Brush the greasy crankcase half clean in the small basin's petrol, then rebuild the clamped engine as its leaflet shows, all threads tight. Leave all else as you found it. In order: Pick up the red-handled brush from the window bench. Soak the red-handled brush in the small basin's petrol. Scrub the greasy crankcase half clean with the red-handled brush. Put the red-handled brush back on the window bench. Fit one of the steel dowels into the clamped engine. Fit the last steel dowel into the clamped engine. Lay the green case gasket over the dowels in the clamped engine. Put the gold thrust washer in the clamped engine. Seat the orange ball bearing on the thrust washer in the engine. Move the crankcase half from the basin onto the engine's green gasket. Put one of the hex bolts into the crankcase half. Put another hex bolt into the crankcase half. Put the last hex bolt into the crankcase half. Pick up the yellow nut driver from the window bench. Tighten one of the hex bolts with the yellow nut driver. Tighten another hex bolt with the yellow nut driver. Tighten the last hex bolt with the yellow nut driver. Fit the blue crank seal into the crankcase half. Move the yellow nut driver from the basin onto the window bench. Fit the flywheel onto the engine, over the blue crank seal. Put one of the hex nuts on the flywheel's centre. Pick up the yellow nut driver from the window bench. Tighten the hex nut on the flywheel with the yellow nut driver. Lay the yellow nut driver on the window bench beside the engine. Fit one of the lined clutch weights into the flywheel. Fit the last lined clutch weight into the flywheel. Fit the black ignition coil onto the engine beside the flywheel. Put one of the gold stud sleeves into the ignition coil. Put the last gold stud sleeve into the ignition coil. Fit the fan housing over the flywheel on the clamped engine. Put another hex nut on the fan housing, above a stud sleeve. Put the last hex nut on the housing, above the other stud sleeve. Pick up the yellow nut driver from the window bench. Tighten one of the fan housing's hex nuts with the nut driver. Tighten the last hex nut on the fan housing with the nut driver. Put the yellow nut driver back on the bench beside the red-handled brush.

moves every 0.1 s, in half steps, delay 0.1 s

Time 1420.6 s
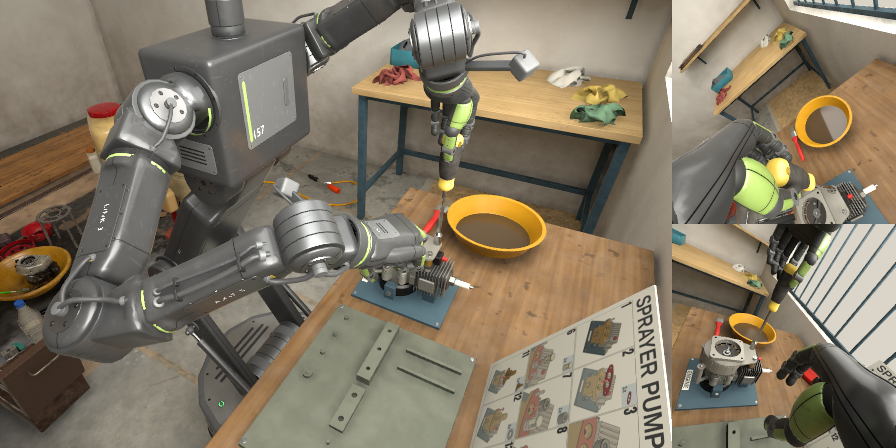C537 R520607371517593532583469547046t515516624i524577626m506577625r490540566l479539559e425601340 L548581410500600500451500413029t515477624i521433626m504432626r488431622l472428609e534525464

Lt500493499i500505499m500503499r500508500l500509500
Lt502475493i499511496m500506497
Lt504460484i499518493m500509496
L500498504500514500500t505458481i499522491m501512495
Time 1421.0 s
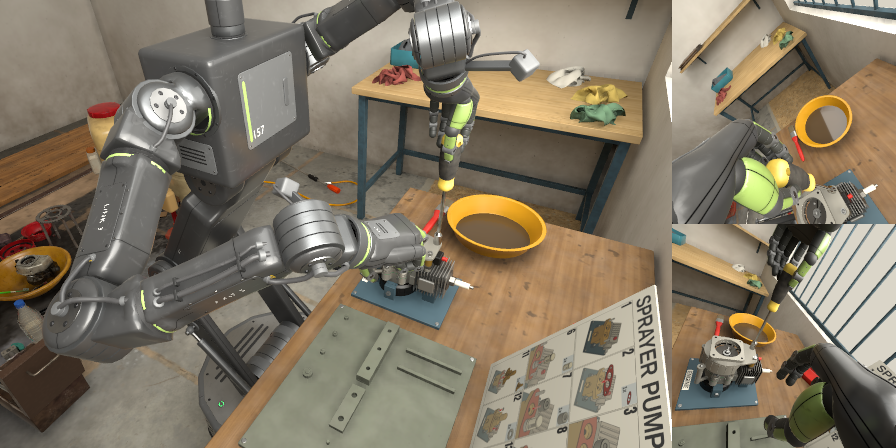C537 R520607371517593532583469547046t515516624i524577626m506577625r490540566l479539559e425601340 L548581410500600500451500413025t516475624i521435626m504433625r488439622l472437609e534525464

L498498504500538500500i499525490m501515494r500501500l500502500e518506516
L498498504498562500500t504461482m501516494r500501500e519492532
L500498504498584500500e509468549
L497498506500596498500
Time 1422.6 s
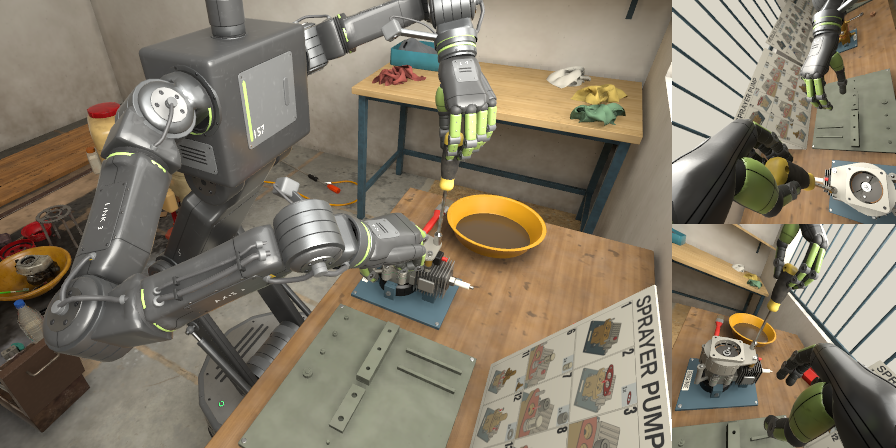C537 R520607372517593532583469547046t515516624i524577626m506577625r490540566l479539559e425601340 L547581411502600499496501600024t516472624i521435626m504432626r488441622l472439609e557541511

L502498504500592500500
L502498504500598500500
L500498502500600500500
L500498502500596500500e493514415
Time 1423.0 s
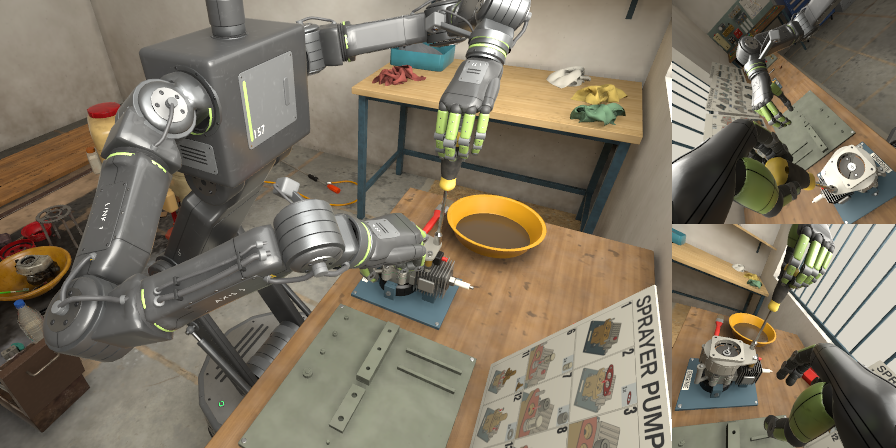C537 R520607372517593531583469547046t515516624i524577626m506577625r490540566l479539559e425600340 L548581412501600498563501578024t516472624i521435626m504432626r488441622l472439609e560553504

L500498502500582500500
L498498504500560498500
L498498504500532498500
hold
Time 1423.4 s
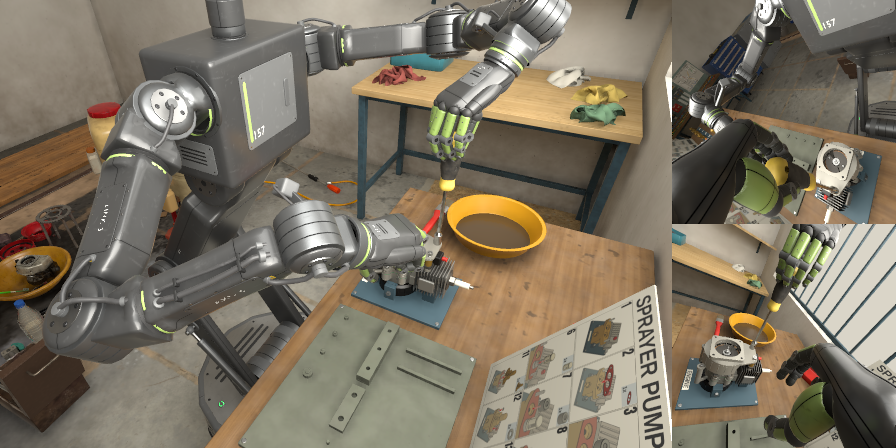C537 R520607371517593532583469547046t515516624i524577626m506577625r490540566l479539559e425601340 L548581412500600498594501534024t516472624i521435626m504432626r488441622l472439609e558555488

Lt503462482
hold
Lt501472490i499519494m501512496
Lt500491498i500506499m500504499
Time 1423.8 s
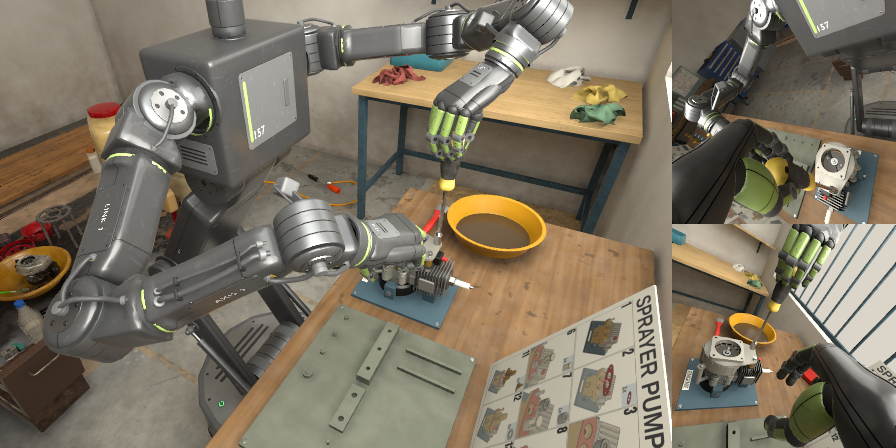C537 R520607372517593531583469547046t515516624i524577626m506577625r490540566l479539559e425601340 L548581412500600498594501533024t516472624i522435626m504432626r488441622l472439609e558555487

Lt500501500i500499500m500499500r500499500l500499500
Lt500503500i500497500m500497500r500496500l500496500
Lt500505499i500494499m500495499r500493500l500493500
Lt500512500i499487499m500488499r500483500l501486500
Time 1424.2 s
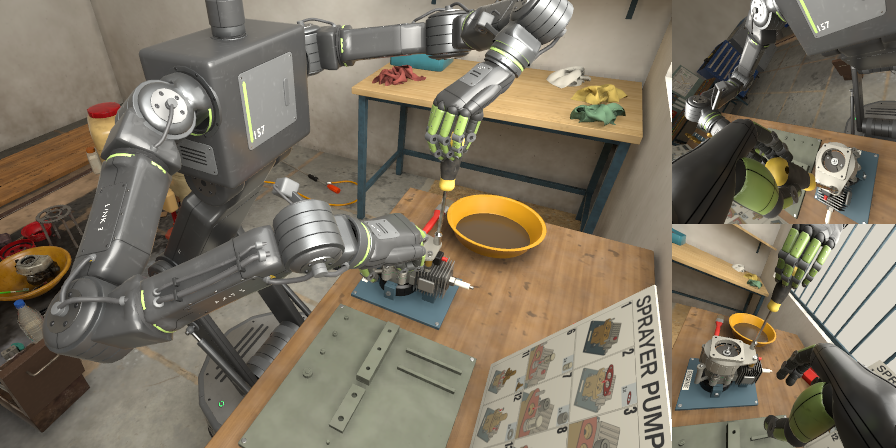C537 R520607371517593532583469547046t515516624i524577626m506577625r490540566l479539559e425601340 L548581412500600498594501533030t516476624i522432626m504429626r488438622l472437609e558555487

Lt500509500i499491499m500493499r500486500l500487500
Lt500504501m500498500r500490500l500489500
Lr500497500
L500498504500494500500
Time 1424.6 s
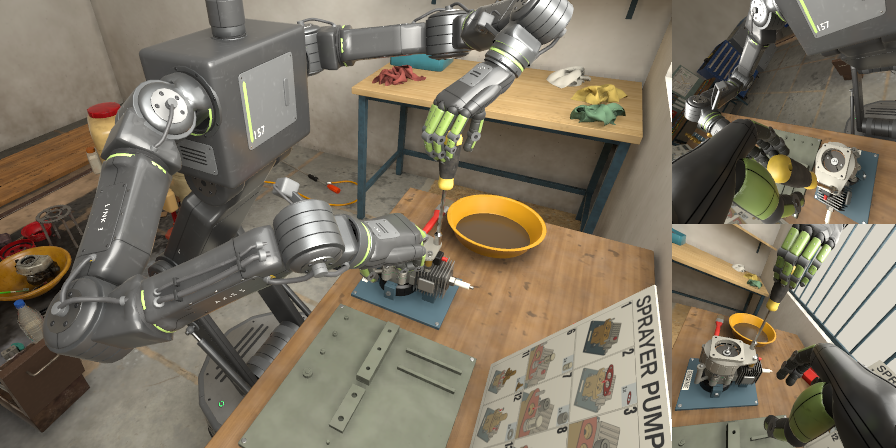C537 R520607371517593532583469547046t515516624i524577626m506577625r490540566l479539559e425601340 L548581412500600498594501533048t516485624i521422625m504422625r488423622l472421610e558555487

L498498504500482500500
L498498504500454500500i500501501
L498498502502426500500e511492566
L498498502502406500500
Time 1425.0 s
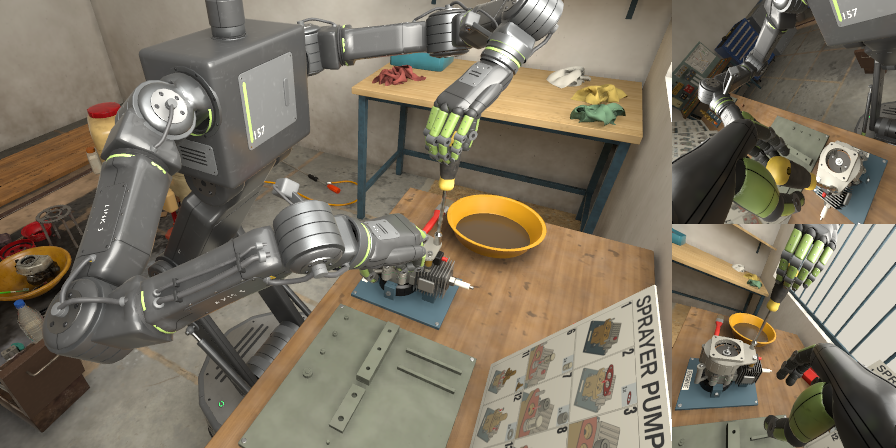C537 R520607371517593532583469547046t515516624i524577626m506577625r490540566l479539559e425601340 L548581412501600499583500556047t516484625i521422626m504423625r488422622l472420610e559555492

L496498502500398500500e500466574
L496498502498402500500
L496496500498406500500e485440545
L498496500500408500500
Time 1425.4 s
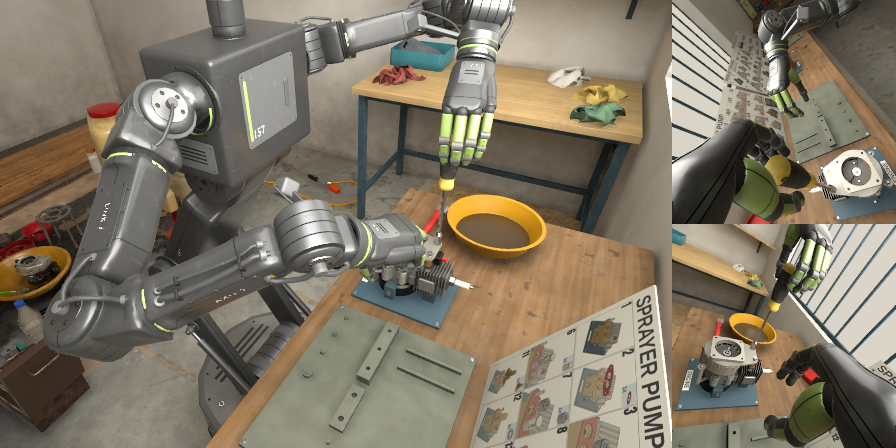C537 R520607372517593532583469547046t515516624i524577626m506577625r490540566l479539559e425601340 L547581411501600500523500597046t516484625i521423626m504423625r488422622l472420610e560549507

L498498500500410502500t499500500
L498498500500410502500
L498498500500408500500e471436467
L500498502500404498500
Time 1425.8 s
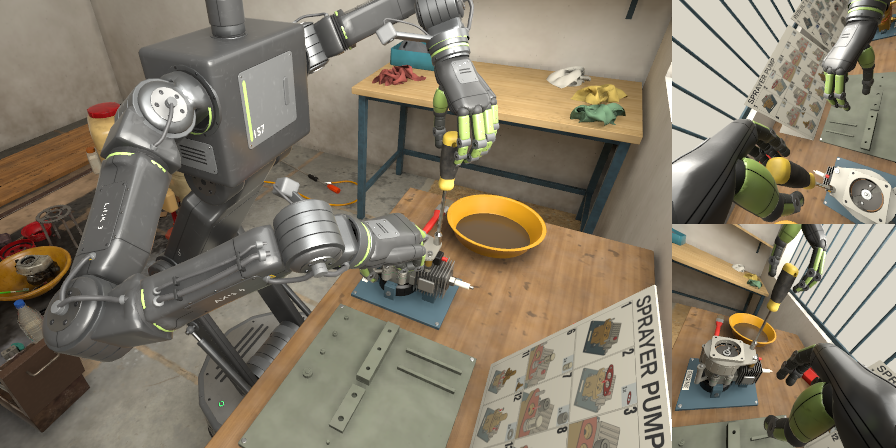C537 R520607372517593532583469547046t515516624i524577626m506577625r490540566l479539559e425600340 L547581411500600500456500590046t515484625i521423626m504423625r488422622l472420610e555535509

L500498502500398498500
L500498502500394500500e459450413
L502496500500392500500
R500498502 L502496502502392498500
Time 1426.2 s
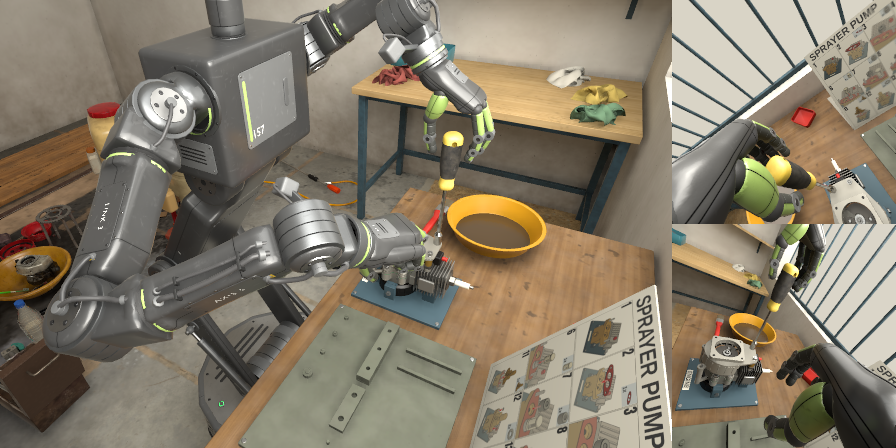C537 R520607371517593531583469547046t515516624i524577626m506577625r490540566l479539559e425600340 L547581411500600500406500533046t515484625i521423626m504423625r488422622l472420610e547522495

L500498504502394500500e449482406
L498498504500394500500
L498496504500394500500
L498498504502400500500e495552427
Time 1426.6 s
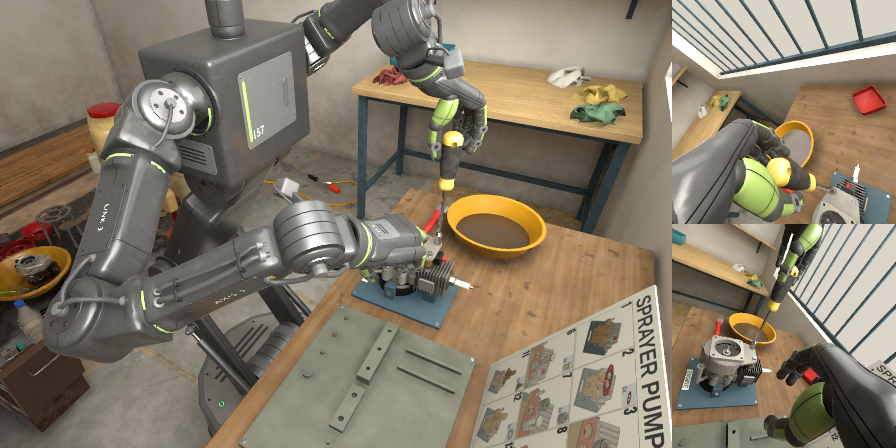C537 R520607371517593532583469547046t515516624i524577626m506577625r490540566l479539559e425601340 L548581410501600499411500454046t515484625i521423626m504423625r488422622l472420610e537518476

L500500504502416500500e498546443
L502502504500438500500e482514460
L498498504500468500500
L496496504
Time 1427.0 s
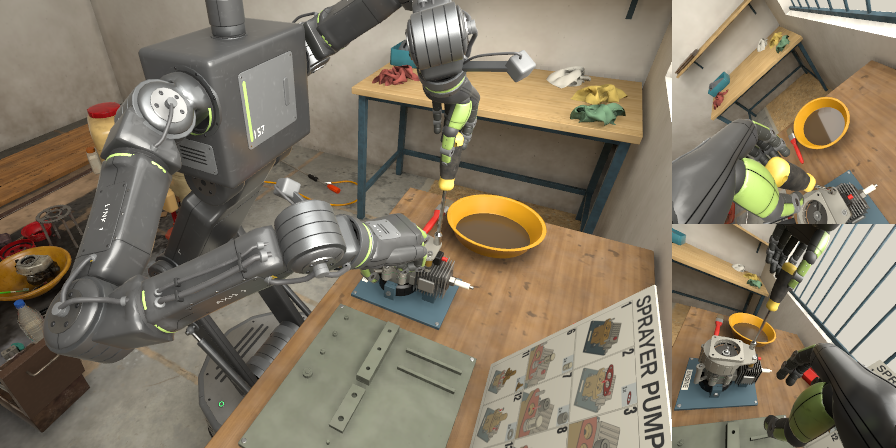C537 R521607371517593532583469547046t515516624i524577626m506577625r490540566l479539559e425600340 L548581410501600500450501413046t515484625i521423626m504423625r488422622l472420610e535525464

hold
hold
Lt500494500i500507500m500505500r500505500l500503500
hold
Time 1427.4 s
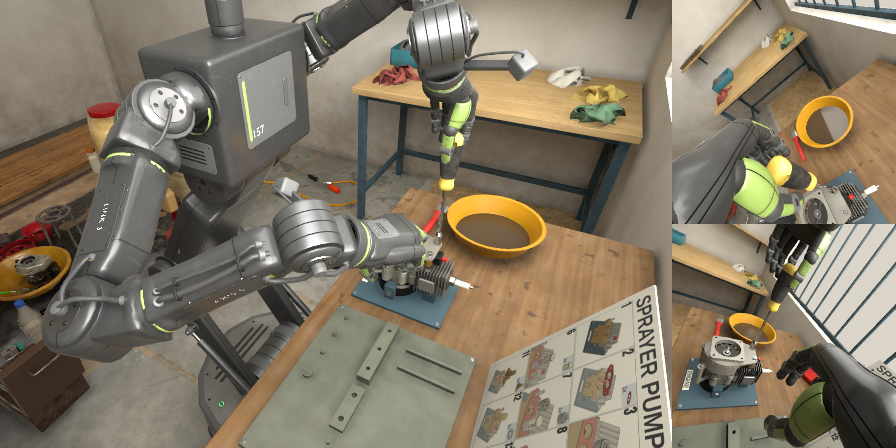C537 R520607371517593532583469547046t515516624i524577626m506577625r490540566l479539559e425600340 L548581411500600500451501413046t515484625i521423626m504423625r488423622l472420610e534525464

Lt500494500i500507500m500505500r500505500l500503500
Lt500495500i500507500m500505500r500505500l500503500
Lt500495500i500507500m500505500r500505500l500504500
Lt500494500i500507500m500505500r500505500
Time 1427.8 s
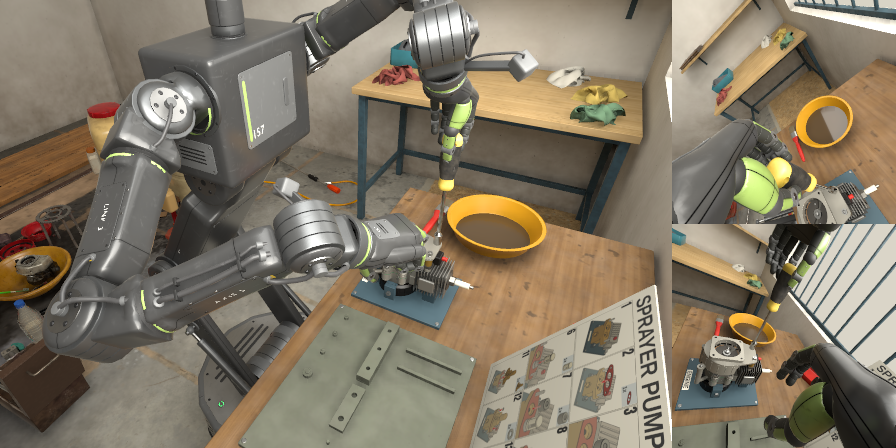C537 R520607371517593532583469547046t515516624i524577626m506577625r490540566l479539559e425600340 L548581410500600500450500413030t515477625i521433626m504430625r488430622l472425610e534525464

Lt500499499i500502499m500505500r500505500l500504500
Lm500505500r500505500l500505500
Lm500505500r500505500l500505500
Lt500497499i500502499m500501499r500506500l500507500
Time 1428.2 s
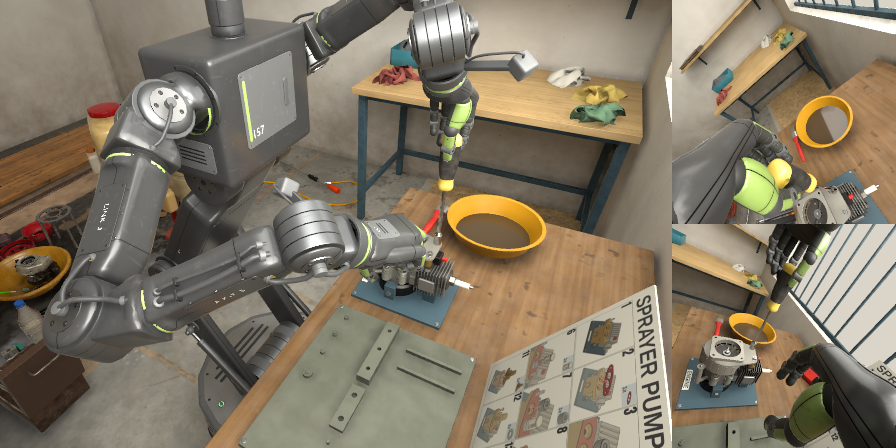C537 R520607371517593532583469547046t515516624i524577626m506577625r490540566l479539559e425600340 L548581410500600500450500413027t515477624i521435626m504436626r488436622l472430610e534525464

Lt502479495i499510497m500504498l501509500
Lt504464487i499518494m501508496
L500498504500506500500t505458481i499523491m501512495
L498498504500530500500t504461482i499524491e517508514
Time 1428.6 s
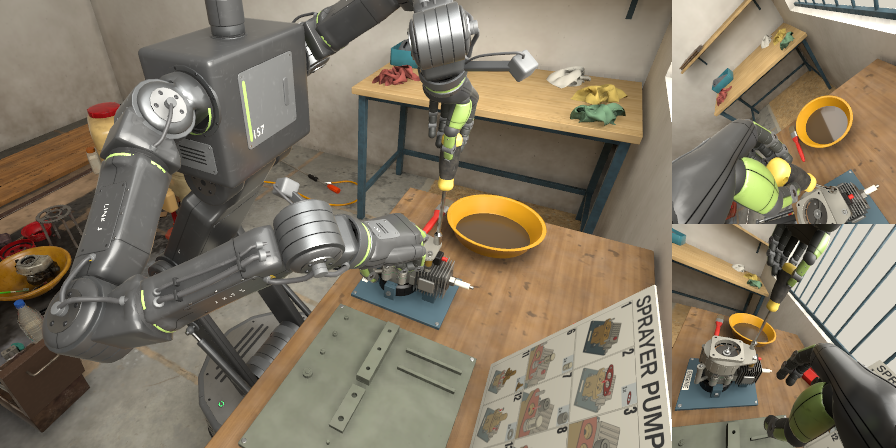C537 R520607371517593532583469547046t515516624i524577626m506577625r490540566l479539559e425600340 L548581411500600501450501413022t515473624i521435625m504436625r488441622l473439610e534525464

L498498504498556500500i499526490m501515494r500501500
L500498504498578500500e511474545
L497498506500592500500i496525490
L495498506500598500500e523480567
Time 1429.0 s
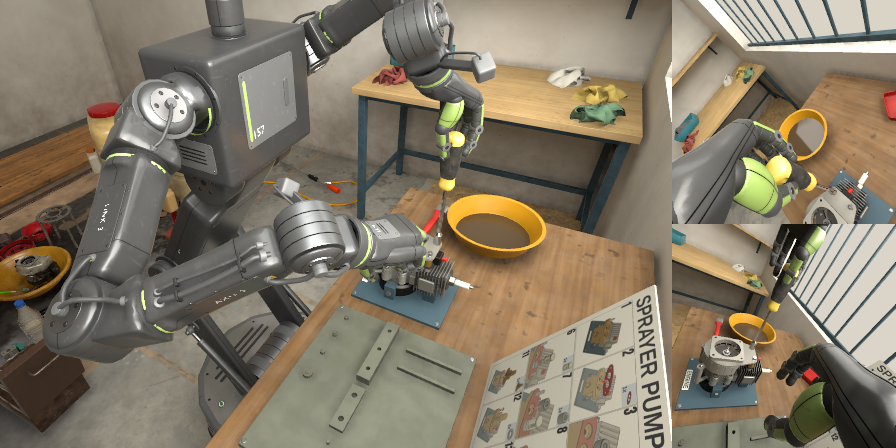C537 R520607371517593532583469547046t515516624i524577626m506577625r490540566l479539559e425600340 L548581410501600500416501446020t513472624i528438625m505435626r488442622l473440610e537522470

L496500504500598500500t508462482i494522490m500516493
L498500504500598500500
L498500504500598502500
L497500506500598502500
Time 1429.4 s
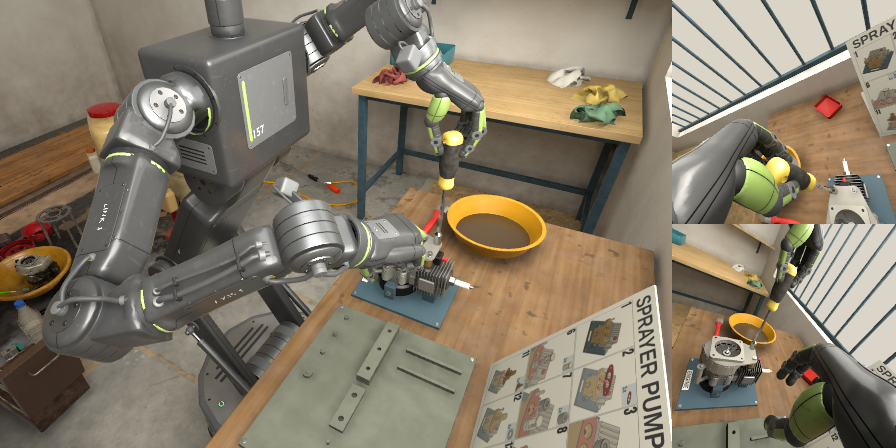C537 R520607371517593532583469547046t515516624i524577626m506577625r490540566l479539559e425600340 L547581411502600500402502519021t516472624i521435626m504435626r488442622l473440610e544521486

L497500506500598500500i499526489
L497500506500600500500
L499500506500598502500e529554567
L499500506498594502500t501462482m501513494
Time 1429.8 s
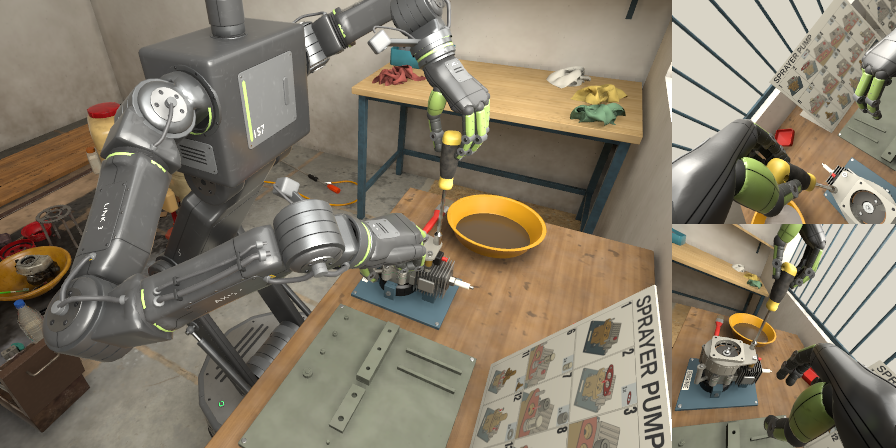C537 R520607371517593532583469547046t515516624i524577626m506577625r490540566l479539559e425600340 L547581411502600500442501581021t519472624i517435625m503437625r488442622l473440610e553530504

L502500504498590502500
L502498502500588502500t498462482i503527489
L502498502500590500500
L502498502500594500500t497462482
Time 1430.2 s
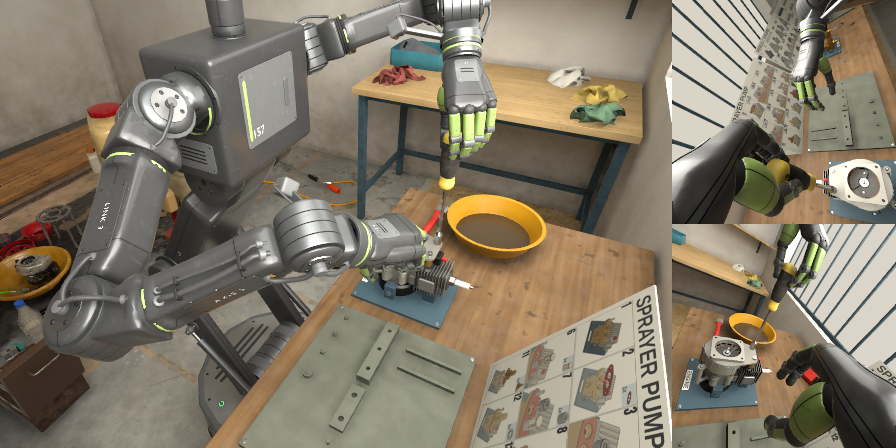C537 R520607372517593531583469547046t515516624i524577626m506577625r490540566l479539559e425600340 L547581412502600499507501600021t519472624i515435625m502438625r488442622l473440610e558543511

L502498504500596500500
L500498504500598500500
L500498502500598500500t497463483
L500498502500586500500
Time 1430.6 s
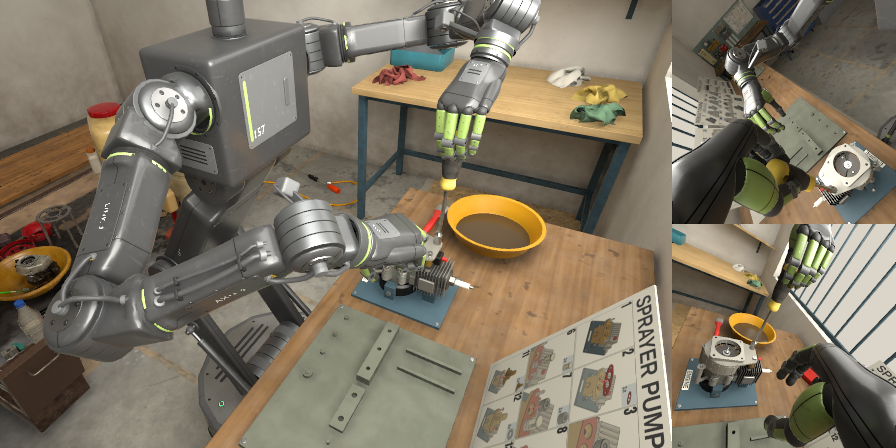C537 R520607371517593531583469547046t515516624i524577626m506577625r490540566l479539559e425600340 L548581412501600498572501569021t517472624i516435625m502437625r488442622l473440610e560553501

L500498502500570500500e485496432
L500498504500542498500
hold
Lt501463483m503516493
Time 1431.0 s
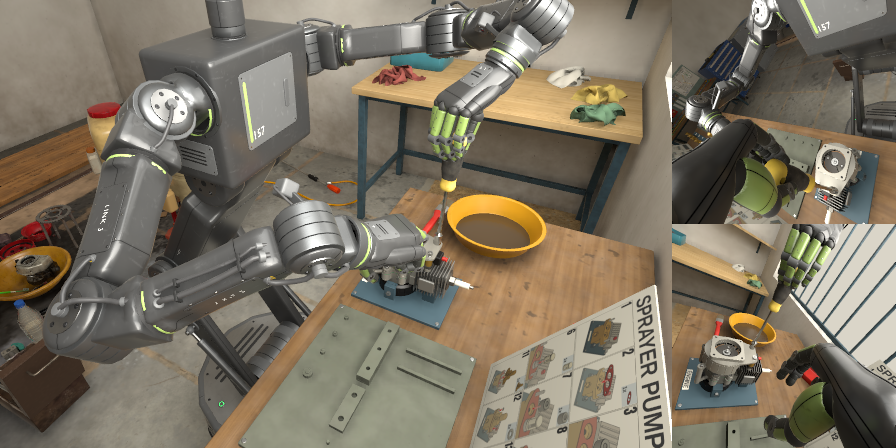C537 R520607371517593532583469547046t515516624i524577626m506577625r490540566l479539559e425601340 L548581412500600498595501533022t513472624i516435625m502435626r488442622l473440610e558554487

L500498504500500500500
hold
Lt504462483r500505498
hold
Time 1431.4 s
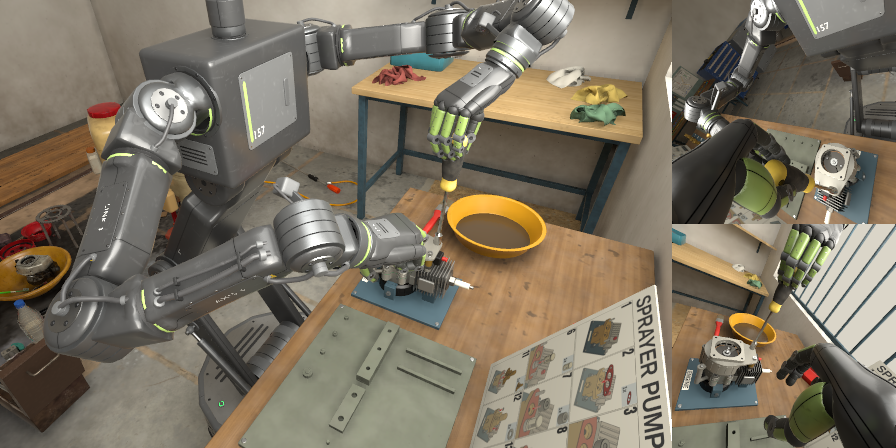C537 R520607371517593532583469547046t515516624i524577626m506577625r490540566l479539559e425601340 L548581412499600498595501532022t510472623i517436625m503435626r488442622l473440610e558554487

Lt504467487i503524491m501514495
Lt501485496i502509497m501506498r500501500
Lt500501500i499499500m500499500r500498500l500499500
Lt500502500i497496500m500497500r500495500l500497500
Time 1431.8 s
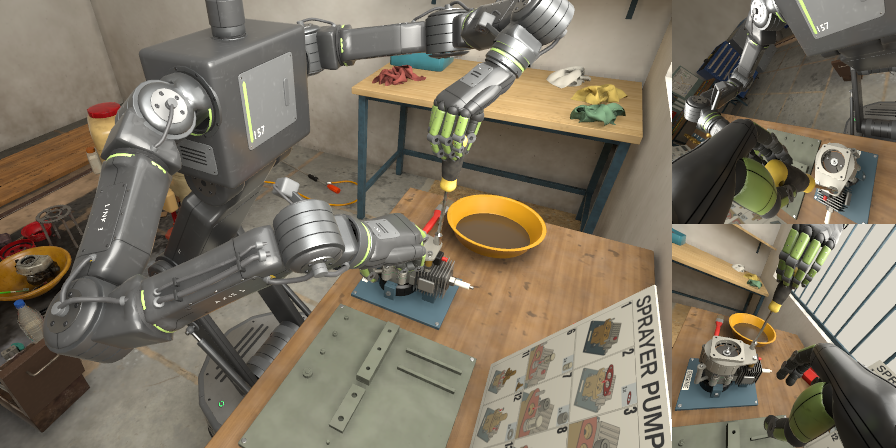C537 R520607371517593532583469547046t515516624i524577626m506577625r490540566l479539559e425601340 L548581412500600498595501533023t510474624i520437625m503435626r487443622l473440610e558554487

Lt500504500i498495500m500495500r500494500l500495500
Lt502512500i499486500m500488500r501480500l500486500
Lt504510500i502488500r500483500
Lt504505500i503494500m501494499l500489500
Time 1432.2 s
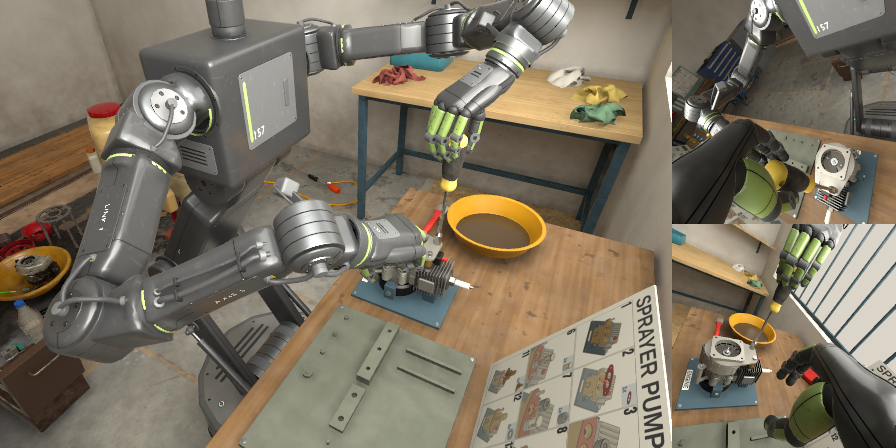C537 R520607371517593532583469547046t515516624i524577626m506577625r490540566l479539559e425601340 L548581412500600498595501533042t511482624i517425625m503425626r488428622l473429610e558554487

Lr500497500l500493499
Lt501499500i502501500
Lm500501500
L500498504500496500500
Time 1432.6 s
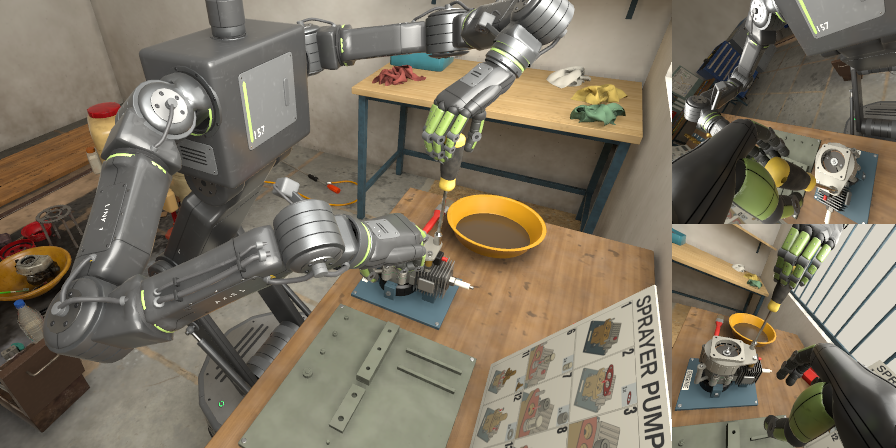C537 R520607371517593532583469547046t515516624i524577626m506577625r490540566l479539559e425601340 L548581412500600498595501533047t514484624i521423625m504422625r488422622l473420609e558554487

L498498504500488500500t501499500
L498498504500462500500
L498498502500432498500
L498498502502412498500
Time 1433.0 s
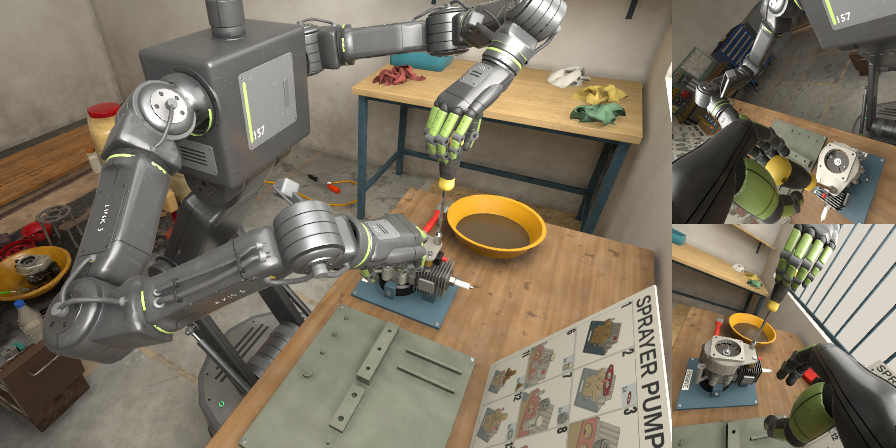C537 R520607371517593532583469547046t515516624i524577626m506577625r490540566l479539559e425601340 L548581412500600499585500552046t515484624i521423625m504423625r488422622l473420609e559555491

L496498502500400500500e504476577
L496498500500400502500
L496498500500404502500e487442549
L496498500500408500500
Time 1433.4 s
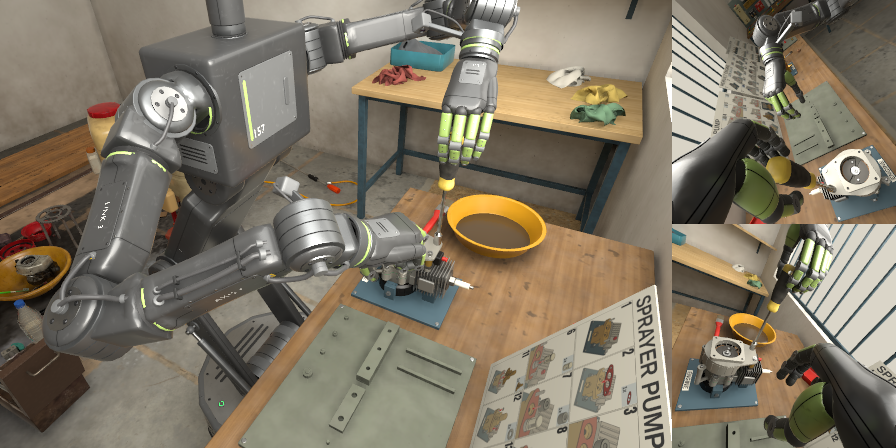C537 R520607372517593532583469547046t515516624i524577626m506577625r490540566l479539559e425600340 L547581411501600501528499596046t515484624i521423625m504423625r488422622l473420609e560550506

L498496500500410500500
L498498500500412500500
L498500500500408500500e475436473
L500498502500404500500
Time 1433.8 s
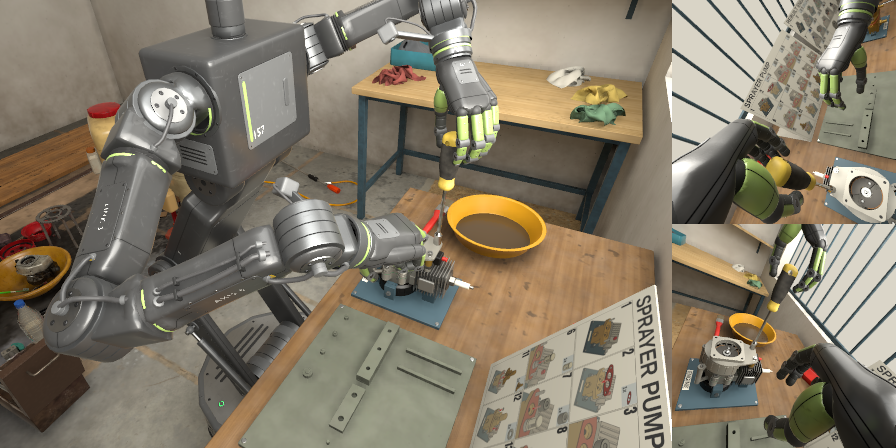C537 R520607372517593532583469547046t515516624i524577626m506577625r490540566l479539559e425601340 L547581411500600501469499595046t515484624i521423625m504423625r488422622l473420609e555536509

L500496502500400498500
L500498500500396498500e458448419
L500498500500392498500
L500498502502392500500
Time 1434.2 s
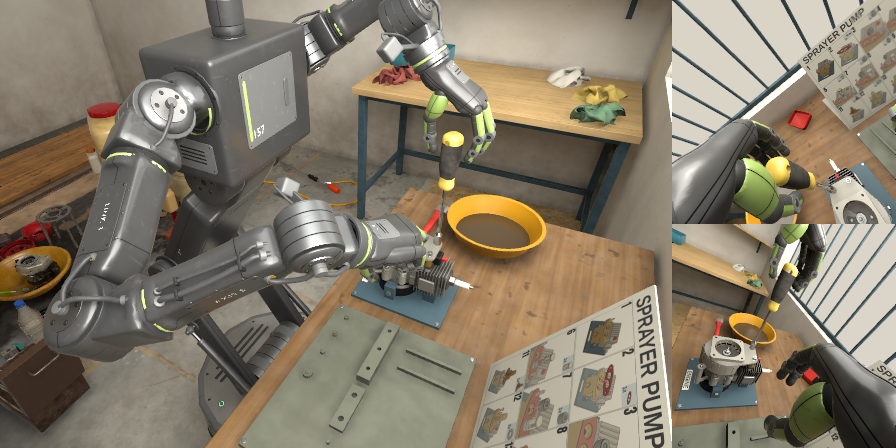C537 R520607371517593532583469547046t515516624i524577626m506577625r490540566l479539559e425601340 L548581410500600500408500539046t515484624i521423625m504423625r488422622l473420609e548523496

L500498504502394500500e449476406
L500498504502394500500
L500496504500394500500
L500498504500396500500e488544424
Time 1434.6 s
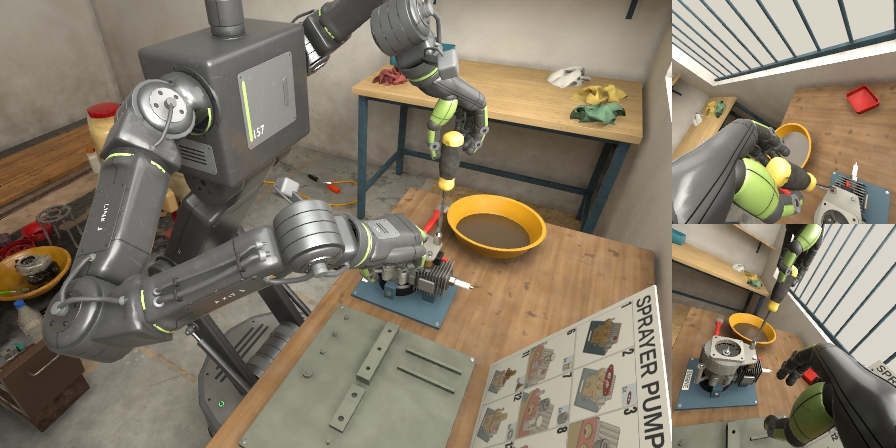C537 R520607371517593532583469547046t515516624i524577626m506577625r490540566l479539559e425600340 L548581410500600500405500469046t515484624i521423625m504423625r488422622l473420609e538518477

L500498504502410500500
L500500504502430500500e485524454
L498498504500460500500
hold
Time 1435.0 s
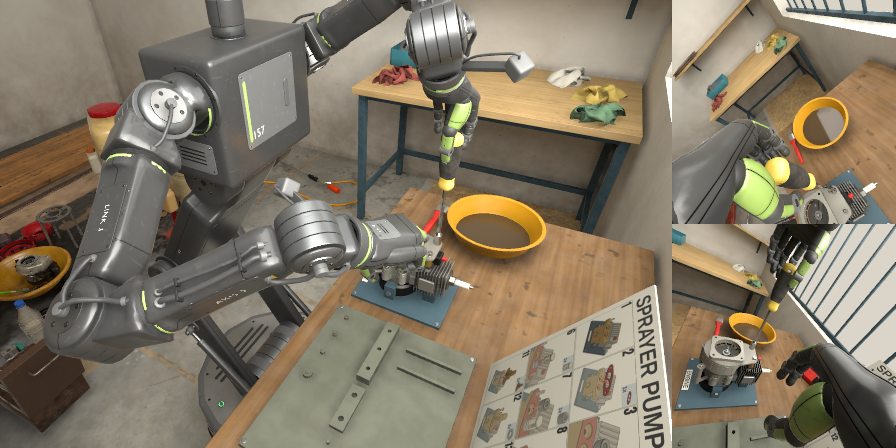C537 R521607371517593532583469547046t515516624i524577626m506577625r490540566l479539559e425601340 L548581410500600500449500414046t515484624i521423625m504423625r488422622l473420609e535525464

L498500504500498500500
hold
Lt500496500i500504500m500504500r500505500l500506500
Li500505500
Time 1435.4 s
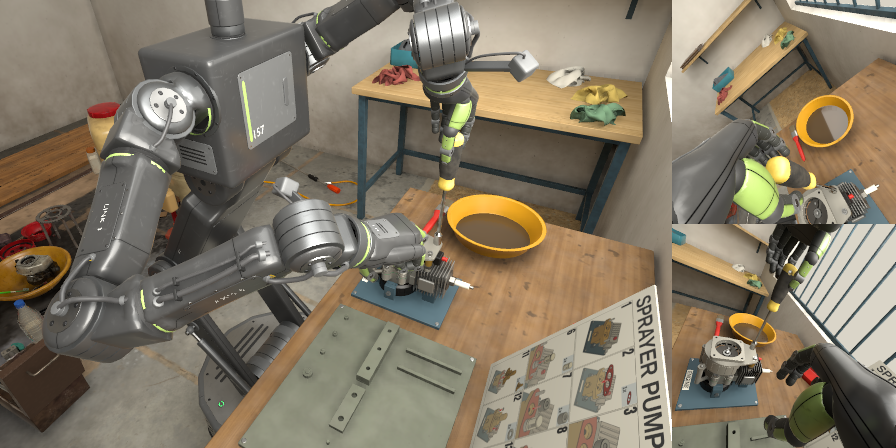C537 R520607371517593531583469547046t515516624i524577626m506577625r490540566l479539559e425600340 L548581410500600500451500413045t515483624i521423625m504423625r488422622l473420609e534525463

Lt500496500i500505500m500505500r500505500l500506500
Lt500497500i500504500m500505500r500505500l500505500
Lt500497500i500504500m500505500r500505500l500505500
Lt500497500i500504500m500505500r500505500l500505500
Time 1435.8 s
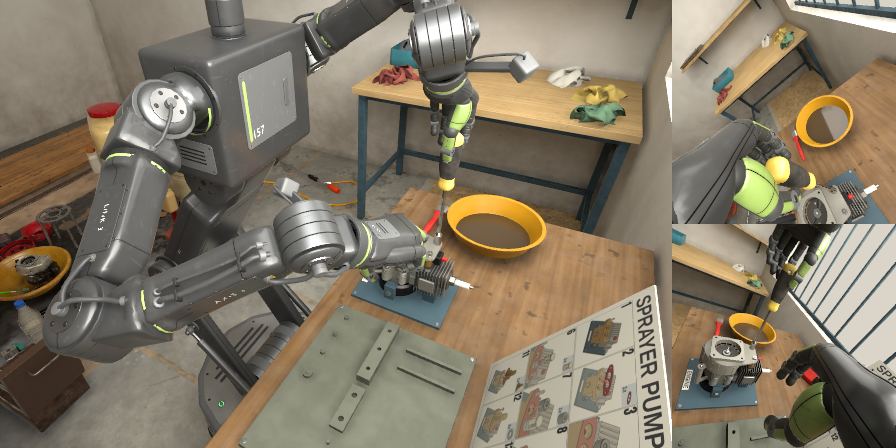C537 R520607371517593532583469547046t515516624i524577626m506577625r490540566l479539559e425600340 L548581410500600500451500413034t515479624i521430625m504430625r488429622l473429609e534525463

Lt500497500i500504500m500505500r500505500l500505500
Lt500497500i500504500m500505500r500505500l500505500
Lt500501500i500505500m500499500r500505500l500505500
Li500505500r500505500l500504500
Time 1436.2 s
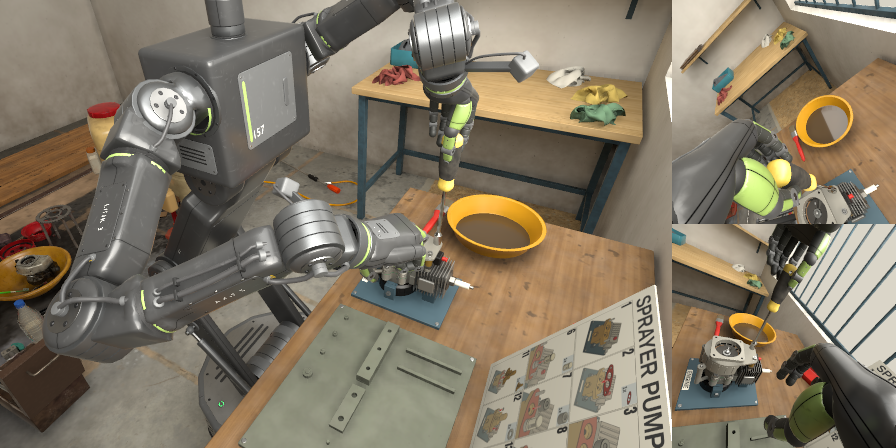C537 R520607371517593532583469547046t515516624i524577626m506577625r490540566l479539559e425600340 L548581410500600500451500413028t515477624i521435625m504434626r488436622l472435609e534525463

Li500505500r500505500l500504500
Lt500492499i500502499m500503499r500502500l500501500
Lt502478495i499508497m500507498
Lt502474493i499510496m500507498
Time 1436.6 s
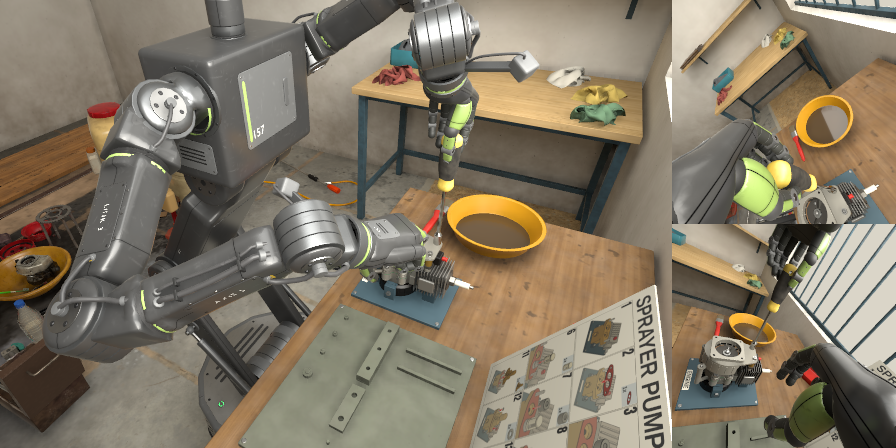C537 R520607371517593532583469547046t515516624i524577626m506577625r490540566l479539559e425600340 L548581410500600500451500413026t515477624i521437625m504434625r488441622l472439609e534525463

L500498504500504500500t502473491i499515494m500508497
L498498504500526500500t502473491i500517494m501509497e511502511
L498498504500552500500t502472490i500519493m501511496r500502500l500502500e521502526
L498498504498578500500t503470489m501512496e514478544
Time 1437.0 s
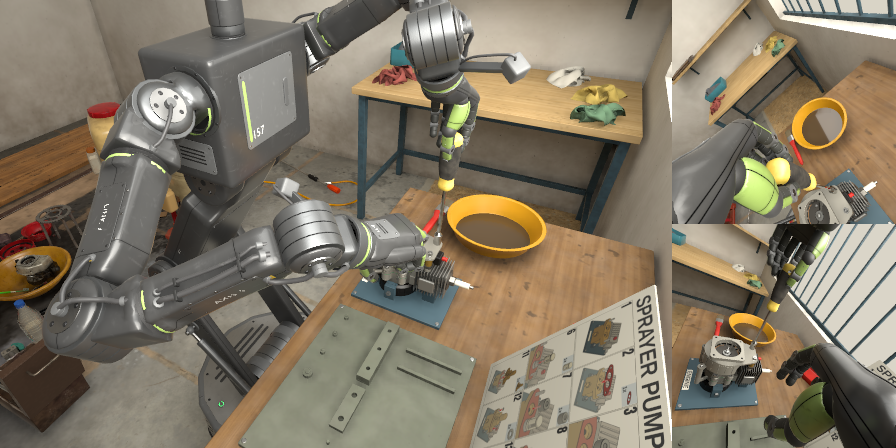C537 R520607371517593532583469547046t515516624i524577626m506577625r490540566l479539559e425600340 L548581410500600501439501421023t516473624i522437625m504434625r488440622l472439609e535525465

L497498506498596500500t503466487i498521492m501513496e512464562
L497498506500606500500t503463484i498523491m501514495
L497500506500608500500t504461482i498524490
L498500504500606500500m500515494
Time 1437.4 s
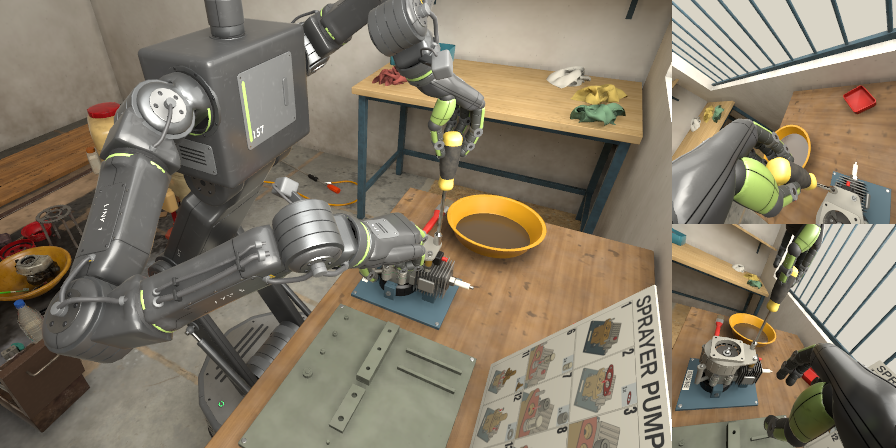C537 R520607372517593532583469547046t515516624i524577626m506577625r490540566l479539559e425601340 L547581411501600500401501483022t516473624i523437625m505434626r488442622l472440609e540520478

L496500504500606502500
L495500506500608502500
L497500506498608502500e541550589
L497500506498602502500
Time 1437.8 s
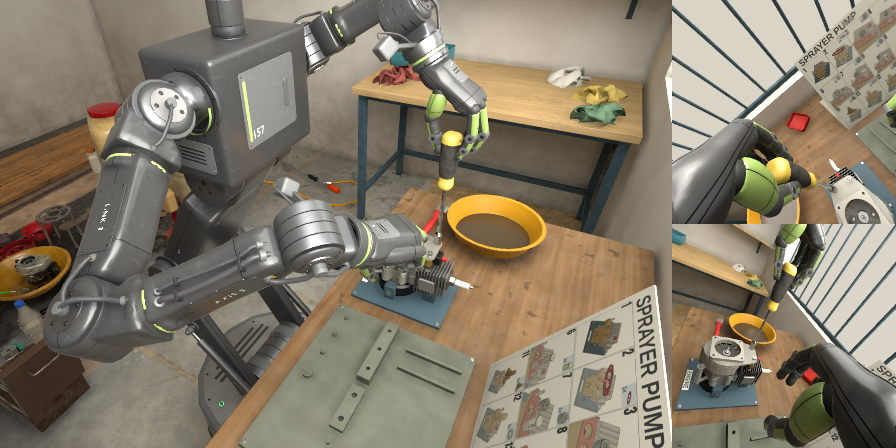C537 R520607371517593532583469547046t515516624i524577626m506577625r490540566l479539559e425601340 L547581411501600500421501561022t517472624i521437625m504434625r488442622l472440609e550526497

L497500506498596502500
L500500504500590502500t502462482i499525489
L502500504500588502500
L502500502498588502500e524578498
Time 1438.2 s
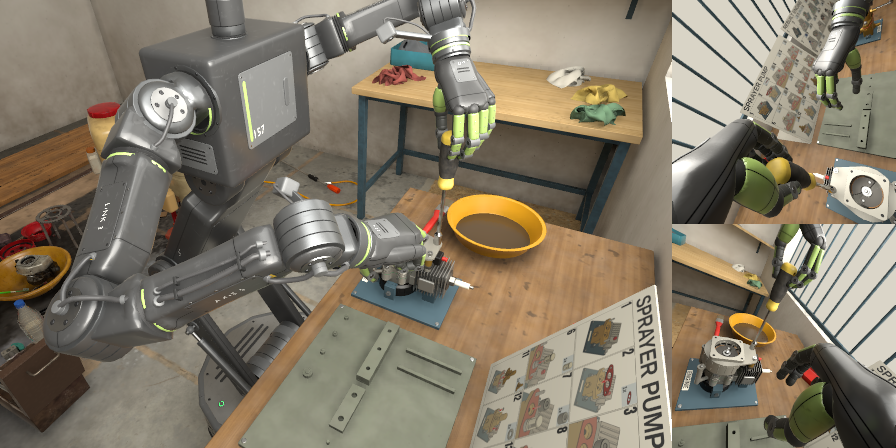C537 R520607372517593532583469547046t515516624i524577626m506577625r490540566l479539559e425601340 L547581411501600499481501598022t517472624i520436625m503435625r488442622l472440609e556538510

L504498502498588500500
L504498502500592500500t501463483i501526489
L502498502500600500500
L502498502500604500500
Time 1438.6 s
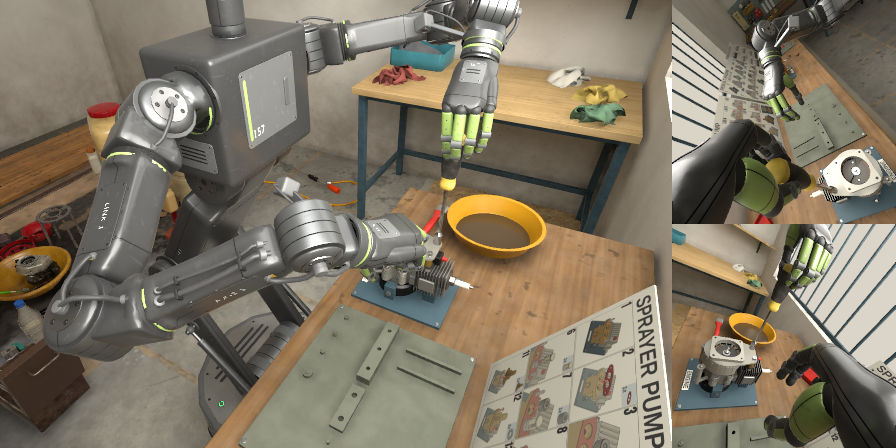C537 R520607372517593531583469547046t515516624i524577626m506577625r490540566l479539559e425600340 L548581412500600499548501588022t517472624i516436625m503436625r488442622l472440609e560552506

L502498502500592500500t500462483
L500498502498574498500
L498498504498546498500t499463483i504527489
hold
